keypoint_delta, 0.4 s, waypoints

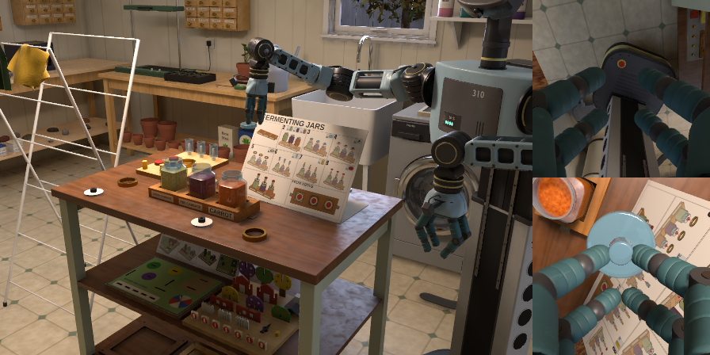R -34 396 1648, -8 100 0, 16 1 99, 13, tips 19 -15 131, 19 14 131, -19 8 129, -19 -8 129. L 381 527 1029, 0 100 0, -71 0 71, 22, tips 18 19 131, 19 -19 131, -19 -18 131, -19 19 131. Base. Camera 678, 0 34 94, 100 -1 0

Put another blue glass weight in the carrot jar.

R466570479500501515496500489t500501500i500497499m500505502r500495502 L500500500498499503504500497t500500500i500499500m500500500r500500500 B500500500
